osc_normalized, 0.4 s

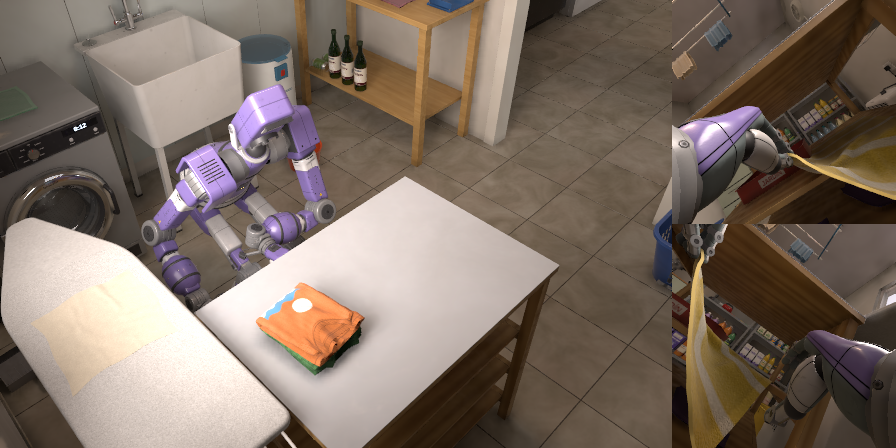R 442 -342 516, 87 0 -50, 50 3 86, 73, tips 15 3 124, 21 91 126, 4 90 125, -12 91 122. L 441 -112 607, 76 -1 -65, -64 4 -76, 0, tips 16 -43 124, 22 -53 126, 5 -43 122, -13 -47 122. Base. Camera 1584 -920 2102, -55 49 -67, 69 73 -3

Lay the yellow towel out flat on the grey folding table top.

[-0.163, -0.022, 0.122, 0.001, 0.185, -0.001, -0.52, 0.000, 0.000, 0.000, 0.000, 0.000, 0.000, 0.000, 0.000, 0.000, 0.000, 0.000, 0.000, -0.016, 0.002, 0.031, 0.003, 0.038, -0.001, 1.00, 0.000, 0.000, 0.000, 0.000, 0.000, 0.000, 0.000, 0.000, 0.000, 0.000, 0.000, 0.000, 0.000, 0.000, 0.000]
